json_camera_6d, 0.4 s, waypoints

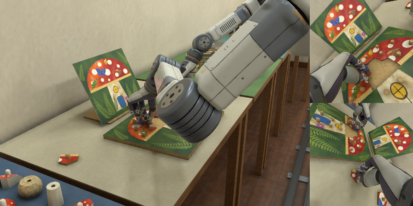R 110 -32 1274, 2 92 38, -86 21 -46, 5, tips 15 35 125, 25 54 127, 6 54 127, -10 40 66, -22 39 60. L -31 55 1051, 5 92 40, 76 22 -61, 4, tips 15 -34 125, 24 -51 126, 6 -55 125, -10 -41 61, -21 -40 56. Base. Camera 483, -2 -92 -38
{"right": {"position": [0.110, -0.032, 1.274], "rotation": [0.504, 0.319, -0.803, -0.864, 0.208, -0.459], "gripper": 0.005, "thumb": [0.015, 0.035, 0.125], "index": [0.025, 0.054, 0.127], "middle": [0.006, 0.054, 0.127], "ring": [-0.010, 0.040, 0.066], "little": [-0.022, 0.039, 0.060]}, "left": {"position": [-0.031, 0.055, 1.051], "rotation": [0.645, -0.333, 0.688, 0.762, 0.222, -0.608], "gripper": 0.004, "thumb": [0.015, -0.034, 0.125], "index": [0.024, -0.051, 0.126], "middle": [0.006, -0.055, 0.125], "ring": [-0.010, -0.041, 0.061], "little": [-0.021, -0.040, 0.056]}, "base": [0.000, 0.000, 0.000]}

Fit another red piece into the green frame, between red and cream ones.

{"right": {"position": [0.111, -0.032, 1.274], "rotation": [0.504, 0.319, -0.803, -0.864, 0.208, -0.459], "gripper": 0.000, "thumb": [0.016, 0.040, 0.123], "index": [0.023, 0.053, 0.125], "middle": [0.006, 0.053, 0.125], "ring": [-0.010, 0.040, 0.063], "little": [-0.021, 0.039, 0.057]}, "left": {"position": [-0.031, 0.056, 1.053], "rotation": [0.636, -0.311, 0.706, 0.771, 0.219, -0.598], "gripper": 0.001, "thumb": [0.015, -0.039, 0.123], "index": [0.023, -0.049, 0.125], "middle": [0.006, -0.052, 0.124], "ring": [-0.010, -0.040, 0.062], "little": [-0.021, -0.040, 0.055]}, "base": [0.000, 0.000, 0.000]}
